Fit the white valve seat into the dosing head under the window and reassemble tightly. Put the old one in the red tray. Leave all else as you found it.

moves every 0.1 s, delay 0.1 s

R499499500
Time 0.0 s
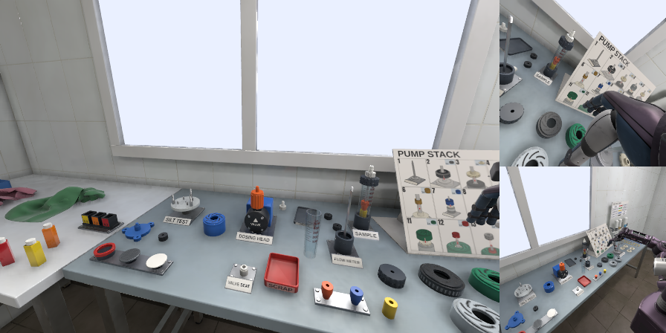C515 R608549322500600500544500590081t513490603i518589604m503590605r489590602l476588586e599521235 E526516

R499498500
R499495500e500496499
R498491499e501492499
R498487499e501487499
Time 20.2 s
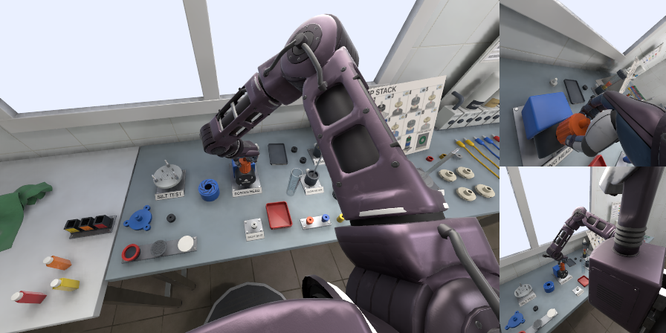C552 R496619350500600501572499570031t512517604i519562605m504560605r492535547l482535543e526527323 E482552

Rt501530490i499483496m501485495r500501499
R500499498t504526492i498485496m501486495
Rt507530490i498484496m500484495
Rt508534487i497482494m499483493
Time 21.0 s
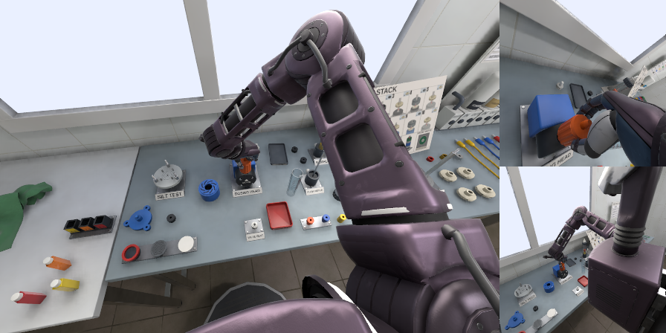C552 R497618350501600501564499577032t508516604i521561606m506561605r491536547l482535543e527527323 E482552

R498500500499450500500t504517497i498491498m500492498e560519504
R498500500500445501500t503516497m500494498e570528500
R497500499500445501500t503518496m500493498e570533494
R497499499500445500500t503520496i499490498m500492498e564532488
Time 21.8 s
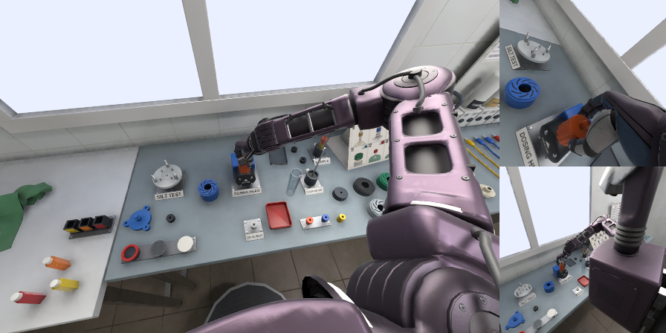C552 R496619351501600500429501570033t512515604i519562606m505560605r491536547l482535543e569541319 E482552

R497499498500469500500t503519496i499489498m501491498e486475502
R498499499500477500500m501492498
R498499498500479500500
R498500497500479500500
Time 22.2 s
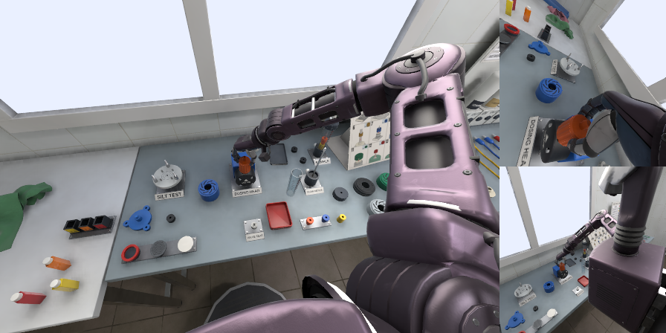C552 R496618351501600501408500538033t513514605i519561605m505560605r491536547l482535543e565535319 E482552

R499500497499474499500
R499500497499464499500
R499500496499455499500t501518496i499492498m500495498e488529506
R499499496500449500500t501516497i499493498m500496499e475521510
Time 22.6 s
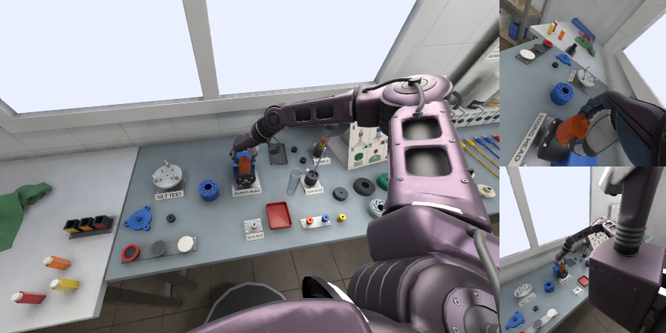C552 R496618351501600500400501501033t513515605i519561606m505559605r491536547l482535543e568547319 E482552

R499499496500446500500t502518496i499492498m500495498e463515513
R499500497500445500500t502519496i499490498m500493498e456511512
R499500496500449500500t502520495e452503512
R500499497500468499500e469499506
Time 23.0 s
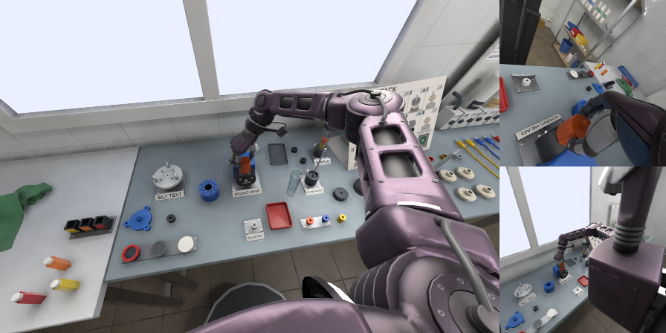C552 R495619350500600500431500427033t513515605i519561605m505560605r491536547l482535543e551555325 E482552

R500499497500487499500
hold
hold
R500499498t501519496i499491498
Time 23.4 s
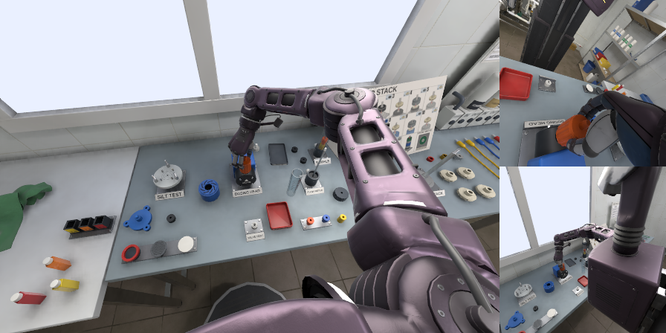C552 R496618350499600500447499415033t513514604i519560605m505559605r491536547l482535543e548554325 E482552

R501499498501501499500t501509499i500496499m500497499
R501500498501503499500t500499500i500501500m500501500
R501500499501511499500t500498500i500502500m500502500
R501500499501521499500t500496500i500504500m500504500
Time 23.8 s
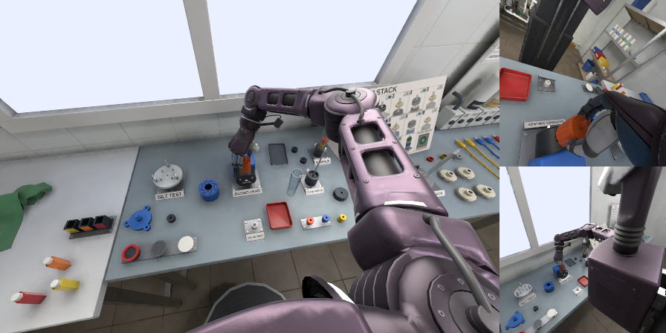C552 R496618350500600500444500417036t513512605i519561605m505560605r491536547l482535543e548554325 E482552

R501499499501536499500t501494500i500508500m500509500r500499502l500499502e533492493
R501499500501548500500t500495500m500508500r500499503l500499503
R500499499501554500500t500499500r500498506l500498505e540483488
R499499499501554501500l500499503
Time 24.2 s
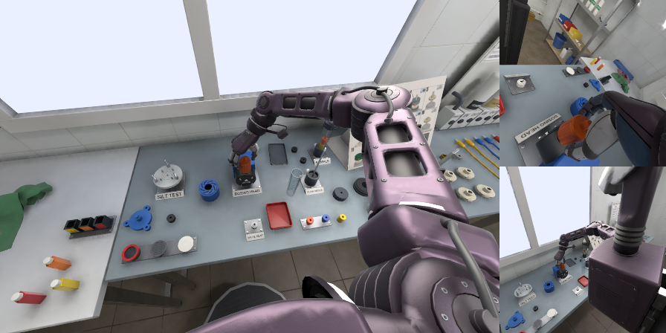C552 R496619350501600501409501458050t513507605i519569605m505569605r492535549l481534545e560552323 E482552

R498499499500544501500t500502500r500500503l500500502e517473492
R498500498500533501500r500500502l501500501
R499499499500527500500l501500501
R499499499501526500500r500500502l500500501
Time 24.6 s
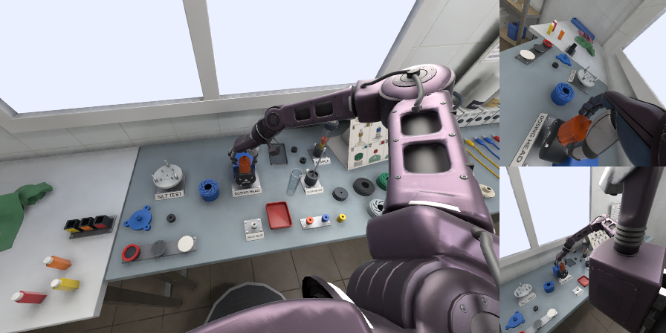C552 R496619350501600500401501515049t513509605i519569605m505570605r492534554l482533548e567542320 E482552

R500499499500522500500l500500501e480468501
R500499498500518500500r500500501l500500501e494487499
R500500498499515500500e507507499
R500499500500515501500
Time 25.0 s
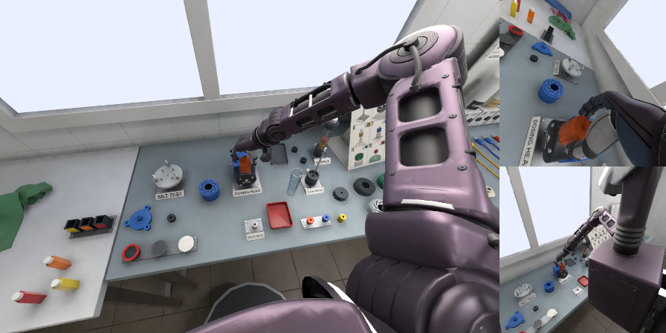C552 R496618350501600500409501542048t513509605i519569605m505570605r492534555l482533549e562530320 E482552

R499499500500514501500
R499500500501514500500
R499499499501514500500
R499499499500516500500
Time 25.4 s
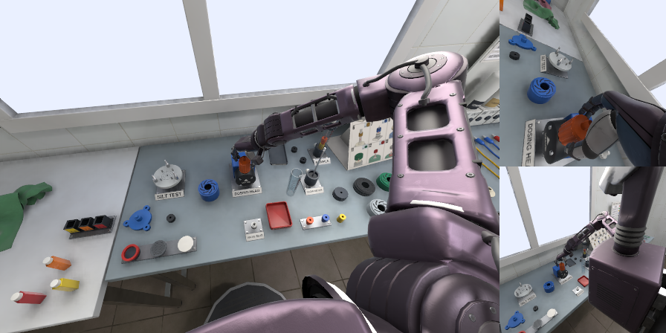C552 R496618350501600500419500559048t513509605i519569605m505570605r492534555l482533549e567537319 E482552

R499500499500529500500
R499500499500544500500
R499499500501553500500e481518509
R499499500501554500500e466506513
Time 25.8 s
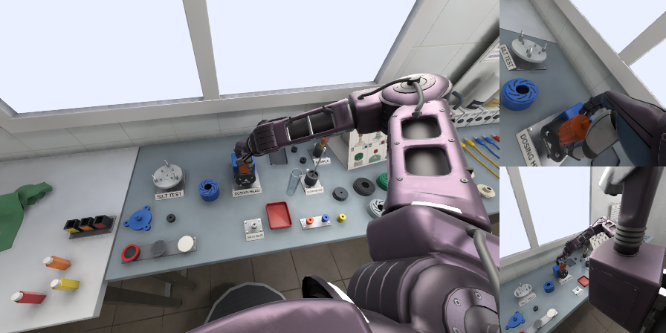C552 R496618350500600500455500589048t513509605i519569605m505570605r492534555l482533549e568545320 E482552

R499500499501555500500e455494514
R499500498500556500500e443481513
R500500498500556499500e435468508
R500498499500555499500e434466502
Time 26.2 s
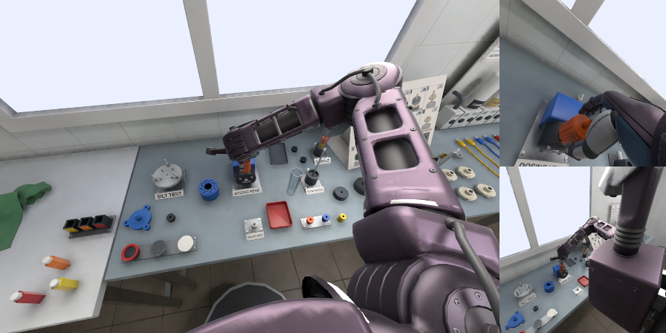C552 R496618350499600500530500595048t513509605i519569605m505570605r492534555l482533549e552544325 E482552

R500499499500556499500e437472496
R500499499500556499500e445482493
R500498499500556499500e451489491
R500498499501553500500e460495491
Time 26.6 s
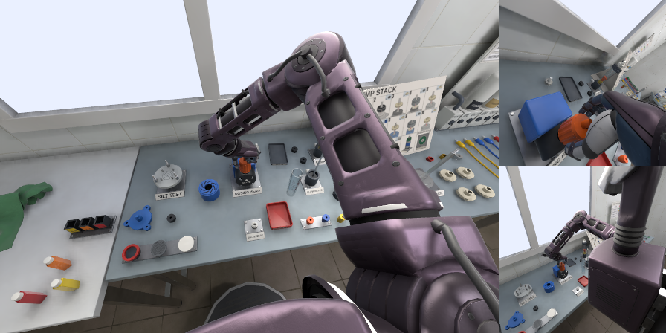C552 R497619350501600500593499537048t513509605i519569605m505570605r492534555l482533549e523533323 E482552

R498498499501535500500e473500494
R498498500500515500500
R500499499
hold
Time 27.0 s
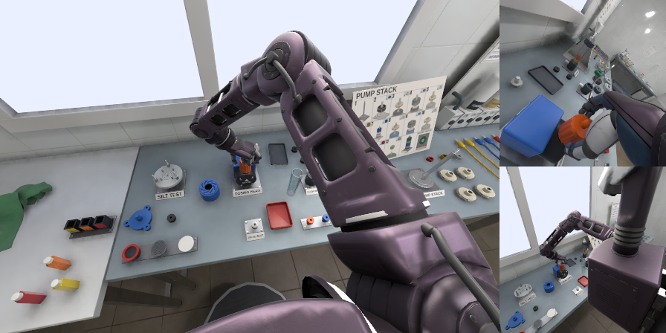C552 R496618350500600500600499506048t513509605i519569605m505570605r492534555l482533549e517532322 E482552

hold
hold
Rt500505500i501495500m500496500
R499499498500499500500m500495500
Rt500505500i500495500
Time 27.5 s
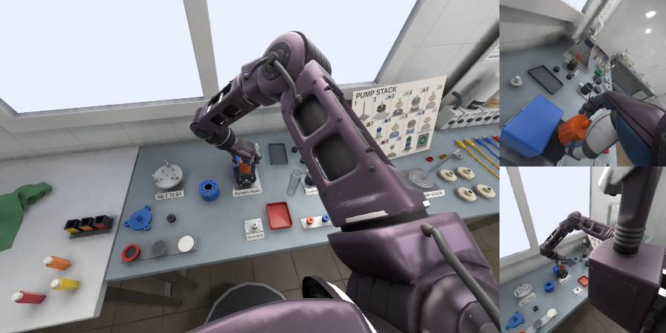C552 R496618350500600500600500507047t513510605i520568605m505569605r492534555l482533549e517532322 E482552

R500499498500499500500t499504500i500495500m500496500
R500499499500499500500t499504500i500495500m500496500
R499499499500497500500t500501500i500499500m500496500
R499499499500489500500i500499500m501500500
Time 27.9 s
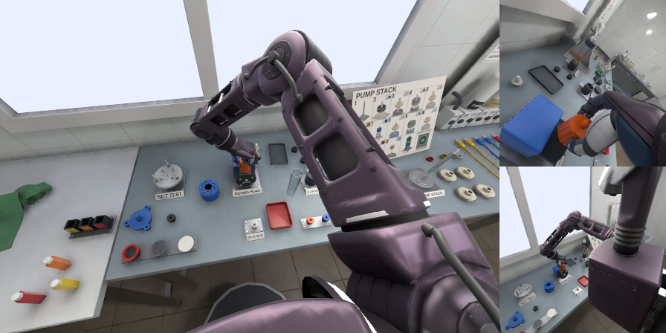C552 R496618350500600500600500509036t513514605i520563606m505563605r492534555l482533549e517532322 E482552

R499499499501479500500t500507498i499496499m500498499
R500500499500465500500t500514497i499492498m500494498r500500497l501500498
R500500498500453500500t500516497i499491498m500493498e524491503
R500499498500446500500t500516497m500493499e533492504
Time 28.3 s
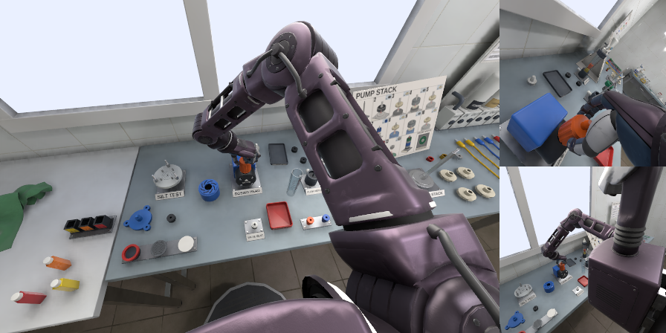C552 R497618351500600500590500544034t514516604i520562605m505562605r492534554l482533548e522528322 E482552

R500499499500445500500t500518496i499491498m500492498r500500498l500500498e541497505
R499499498500445500500i499490498r500500498e552507506
R499500498500445500500t499518496r500500498l500500498e565519505
R499500498500445501500t499517496r500500498l500501498e571528500
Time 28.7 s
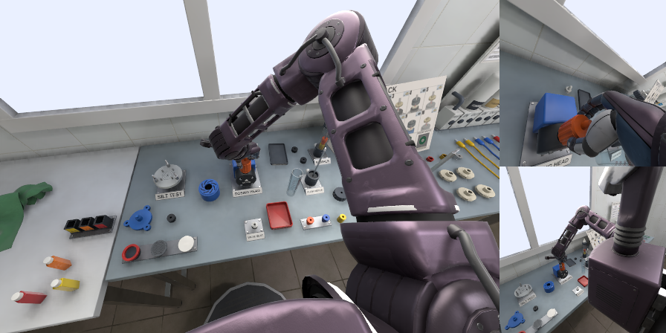C552 R496618351501600500542500591034t514516604i520562605m505562605r492534551l482533546e535528324 E482552

R499499498500445500500e570532494
R499499499500445500500r500501498l500501498e565532488
R500499499500446500500e553524485
R500499499500449500500e535511487
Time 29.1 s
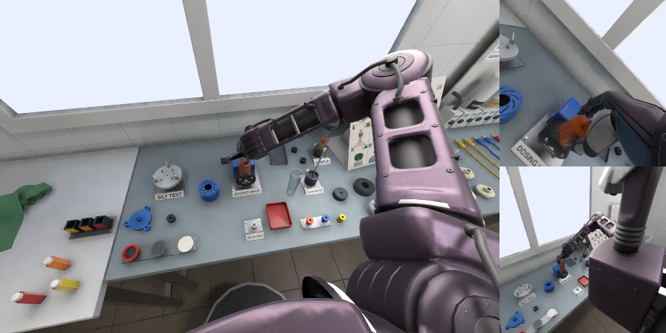C552 R496619350501600500457501591033t512516604i520562605m505562605r492534549l482535544e566542320 E482552

R500499498500452500500r500501499
R499499498499460501500
R499498500500469501500e486474502
R500498501501477500500e495492501
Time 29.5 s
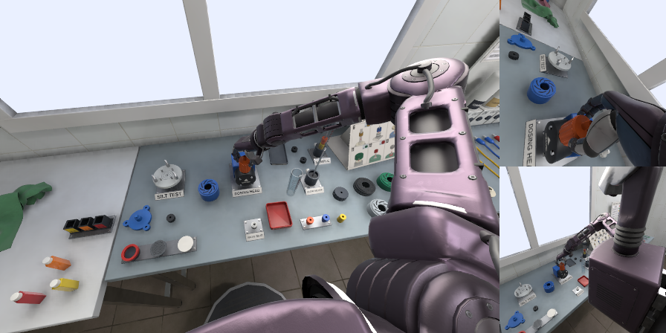C552 R496618350501600499413501549033t511516604i520561605m505562605r492535548l482535543e566535319 E482552

R499498500501479500500t502518496i499491499r500501499
R499498499500479500500
R499498500500473500500e513540498
R499498499500462500500
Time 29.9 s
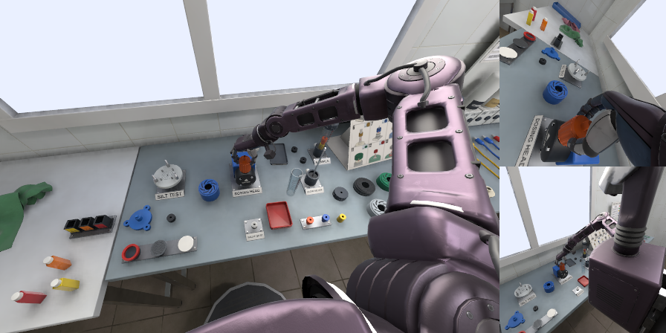C552 R496618350501600500402501520034t514516604i520561606m505562605r492536547l482535543e570545319 E482552

R499498499500453500500
R499498499500447500500
R499497499500445500500
R499497498500444500500e452505515
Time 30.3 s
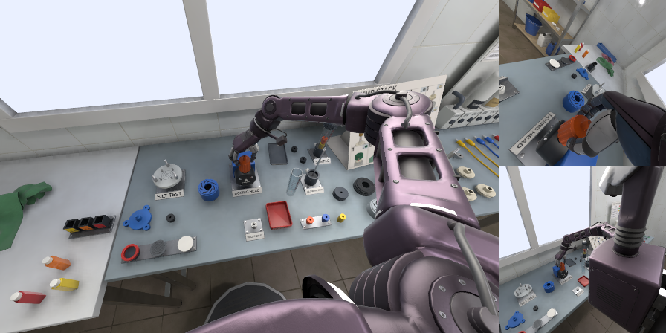C552 R496617350500600501406501465034t514516604i520562606m505562605r492536547l482535543e565554321 E482552

R498497498500450499500t498518496e450492513
R498497498500470499500
R499497498500489499500
hold
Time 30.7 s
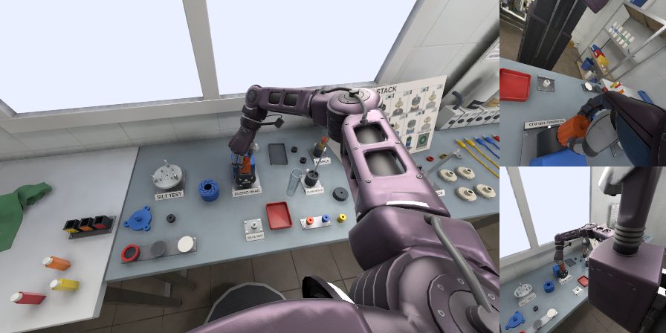C552 R496618350500600500446500416034t514515605i520561606m505562605r492536547l482535543e549554325 E482552

hold
R499499498500500500500
hold
hold
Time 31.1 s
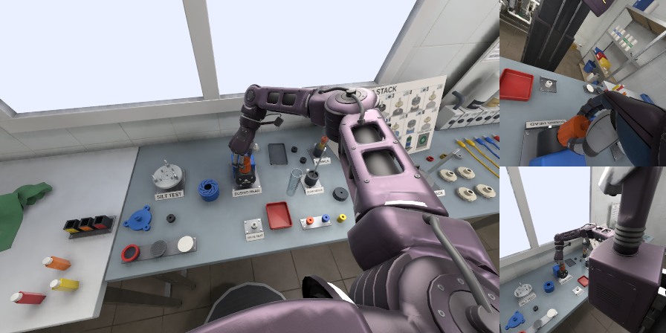C552 R496618350500600500447500415034t514515604i520561606m505562605r492536547l482535543e548554325 E482552

hold
hold
R499499498
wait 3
R498498499500501499500t498511498i500495499m500496499
R498497499501503499500t500502500i500499500m500499500
R498497499501511499500t500498500i500502500m500502500e509494499
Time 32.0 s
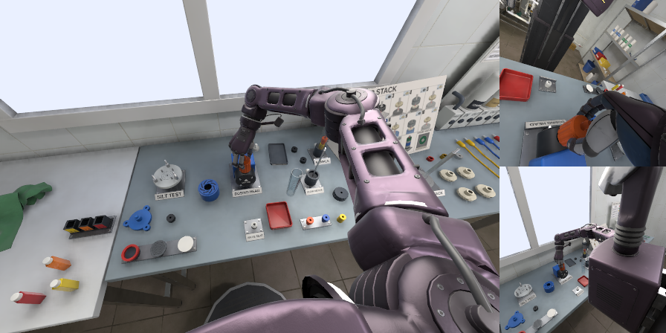C552 R496618350500600500445500416035t514514605i521562606m505562605r492536547l482535543e549554325 E482552

R499497499500521500500t500497500i499504500m500504500
R500499498500535500500t500494500i499509500m500508500r500499501l500500501e532490493
R501500498500547500500t499494500m500506500r500500503l500499503
R501500498500554500500t499497500i500504500r500499504
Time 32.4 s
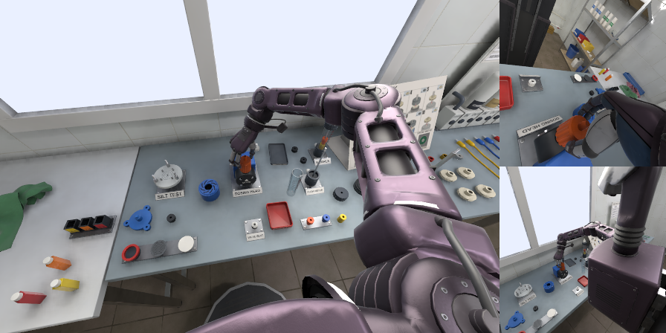C552 R496617350500600500414501449048t513509605i520570606m505569605r492536548l482534544e560551323 E482552

R500500499500554500500t499500500l501499504
R499499499500546500500r500497504l501499503e516471492
R498499498500536501500r500498503l500499503
R498500499501532500500r500499503
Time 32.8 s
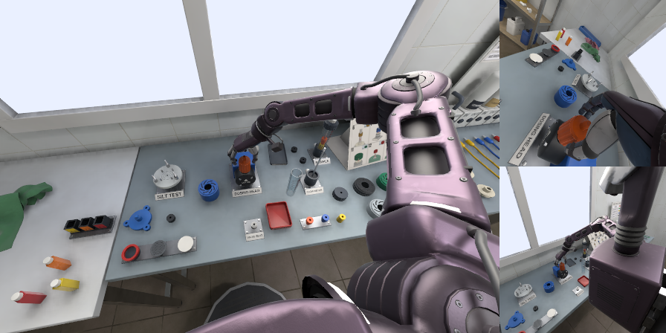C552 R496617350501600500401501512049t513508605i520570606m505570605r492533553l482533548e567540320 E482552

R499500499501528500500e481461500
R500499499500522500500l500500501e485475500
R499499498499517501500r500500501
R499500498499515501500
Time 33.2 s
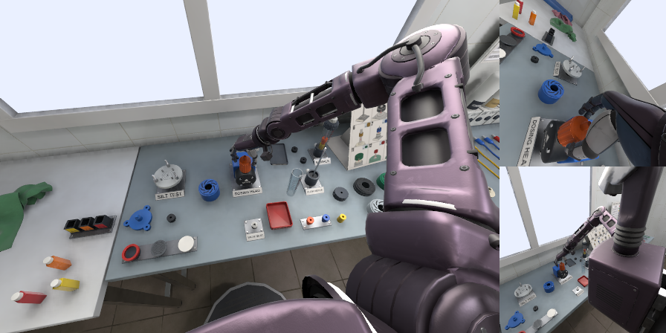C552 R496617350500600500409500542049t513509605i520570606m505570605r492533555l482532550e562529320 E482552

R499500499500515500500
R500499500501515500500
R500499501501514500500
R499499499500515500500
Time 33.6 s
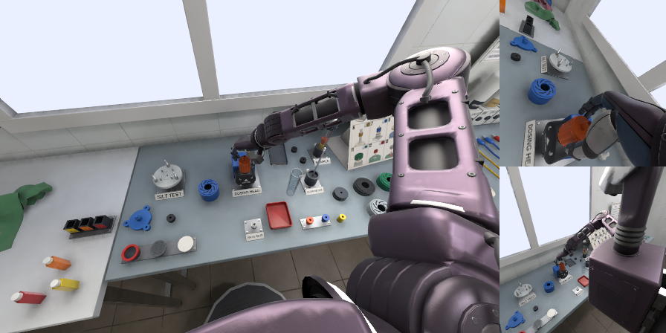C552 R496617350500600500419500558049t513509605i520570606m505570605r492533555l482532550e567536319 E482552

R499500499500526500500e506521500
R499500499500541500500
R500500500500552500500
R499500499501555500500e469508513
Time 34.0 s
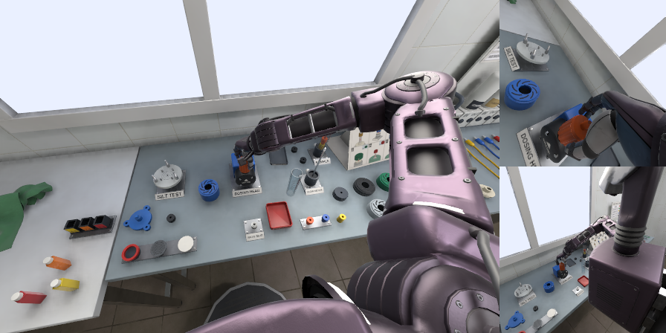C552 R496618350500600500451500587049t513509605i520570606m505570605r492533555l482532550e569544319 E482552

R498500499500556500500e454492515
R498500499500555500500e444477513
R500500499500555499500e438471508
R501499499500555498500e436471503
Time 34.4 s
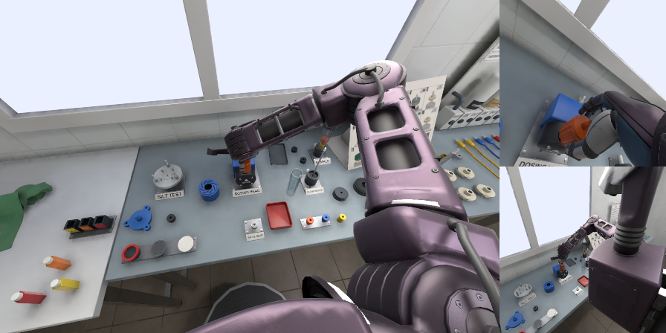C552 R496618350499600500526501597049t513509605i520570606m505570605r492533555l482532550e553542325 E482552

R501499499500556498500e437475498
R500499499500556499500e443482494
R500499499501557500500e450487491
R499498499500555500500e457494491
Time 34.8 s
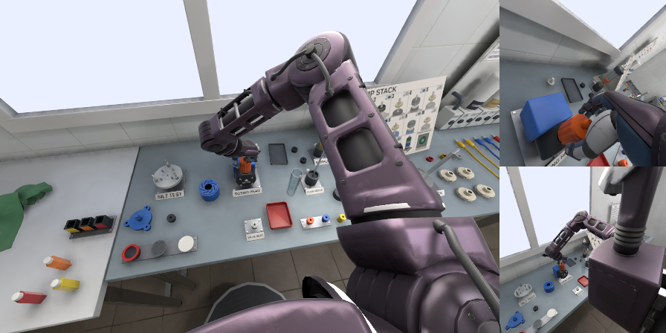C552 R496618350500600500586500550049t513509605i520570606m505570605r492533555l482532550e529533325 E482552

R498498499500540500500e470498493
R498498499500519500500
hold
hold
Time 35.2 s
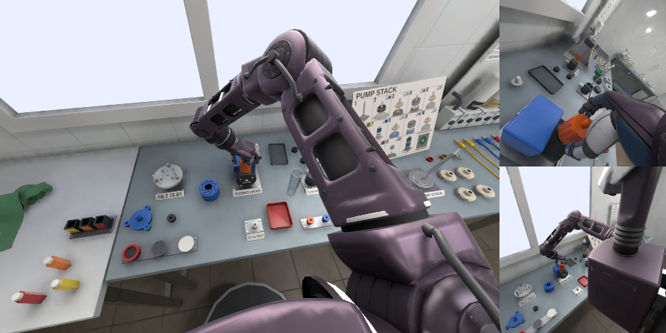C552 R496618350500600500600500506049t513509605i520570606m505570605r492533555l482532550e517532322 E482552

hold
R500500499500499500500t500504499i500497499m500495500
R500501499500498499500
Rt500505500i500496500m500495500
